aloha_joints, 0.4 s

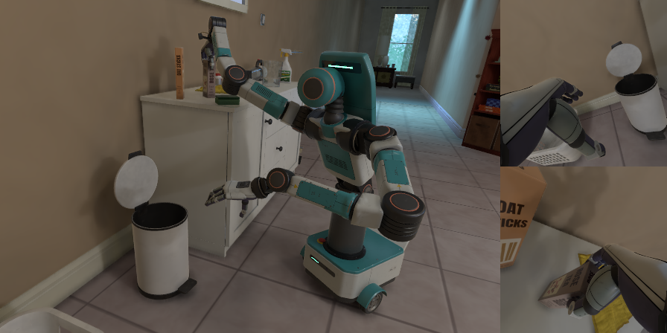R joints 145 34 33 58 -85 -97 -14, 363 -736 979, -10 -2 -99, 1 -100 2, 59, tips 16 6 122, 21 80 123, 4 80 123, -13 80 119, -28 87 105. L joints 94 50 -74 118 52 -37 40, 643 21 596, 17 -40 -90, -73 56 -39, 93, tips 15 10 122, 21 -103 119, 4 -105 123, -13 -106 119, -28 -102 98. Torso joints 9. Camera 1078 834 1080, -50 -79 -35, -85 52 5
[1.633, 0.880, -1.284, 2.057, 0.909, -0.642, 0.692, 1.00, 0.015, 0.010, 0.122, 0.021, -0.103, 0.119, 0.004, -0.105, 0.123, -0.013, -0.106, 0.119, -0.028, -0.102, 0.098, 2.526, 0.600, 0.579, 1.018, -1.490, -1.694, -0.247, 0.63, 0.016, 0.006, 0.122, 0.021, 0.080, 0.123, 0.004, 0.080, 0.123, -0.013, 0.080, 0.119, -0.028, 0.087, 0.105, 0.009]

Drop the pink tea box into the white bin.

[1.633, 0.881, -1.283, 2.058, 0.909, -0.642, 0.692, 1.00, 0.015, 0.010, 0.122, 0.021, -0.103, 0.119, 0.004, -0.105, 0.123, -0.013, -0.106, 0.119, -0.028, -0.102, 0.098, 2.545, 0.595, 0.564, 1.002, -1.497, -1.703, -0.240, 0.44, 0.016, 0.019, 0.121, 0.021, 0.073, 0.123, 0.004, 0.077, 0.123, -0.013, 0.079, 0.119, -0.028, 0.079, 0.107, 0.009]
